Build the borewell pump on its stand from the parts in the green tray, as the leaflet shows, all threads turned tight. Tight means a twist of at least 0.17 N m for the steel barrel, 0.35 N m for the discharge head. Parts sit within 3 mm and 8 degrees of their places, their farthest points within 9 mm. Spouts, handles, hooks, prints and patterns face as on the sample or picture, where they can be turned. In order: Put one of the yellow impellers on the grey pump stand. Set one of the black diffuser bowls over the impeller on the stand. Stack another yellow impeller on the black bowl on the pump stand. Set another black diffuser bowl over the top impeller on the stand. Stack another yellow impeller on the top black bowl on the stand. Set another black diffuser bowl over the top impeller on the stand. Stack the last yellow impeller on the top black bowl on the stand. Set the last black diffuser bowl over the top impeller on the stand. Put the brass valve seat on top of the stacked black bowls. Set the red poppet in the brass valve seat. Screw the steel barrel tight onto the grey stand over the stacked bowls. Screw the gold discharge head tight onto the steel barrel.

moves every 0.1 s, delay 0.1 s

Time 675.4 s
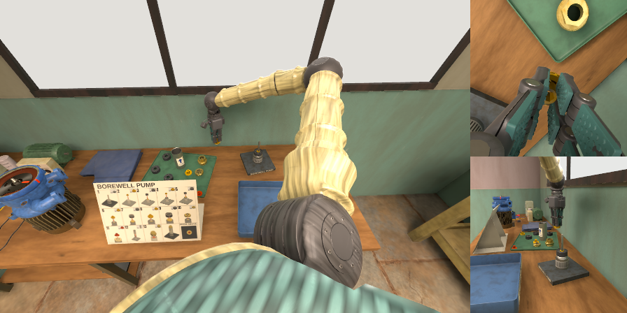C546 R476666450499600501456499590011e571561398 E445545

R546486493500503499500
R545485493499503499500
R545485493499503499500
R546485493500504499500e540546469
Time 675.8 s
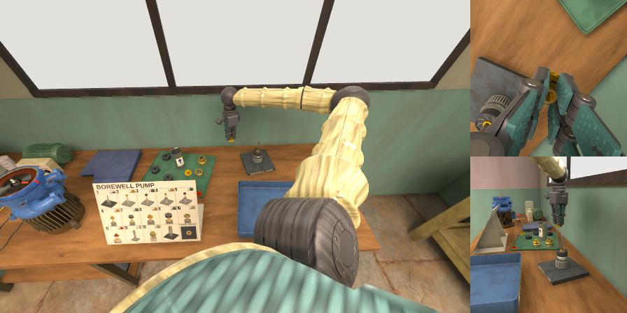C546 R496660446499600500461500592011e595579386 E445545

R548484492500504499500
R548483491500503498500
R546483491500503498500
R544486491500504499500
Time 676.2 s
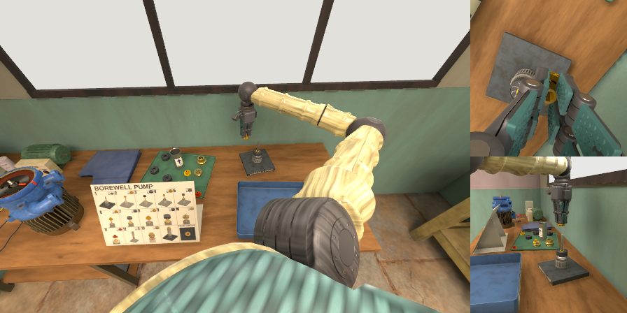C546 R516653442499600500466499594011e609599369 E445545

R540492491500504499500
R527502492
R512511494
R503513496
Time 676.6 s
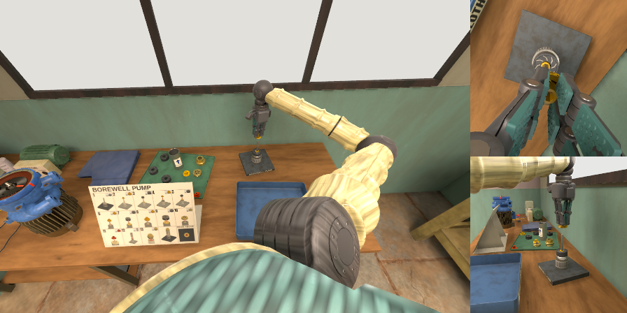C546 R530653438499600500470499595011e616610355 E445545

R500509497
R499504497
R498502498
hold
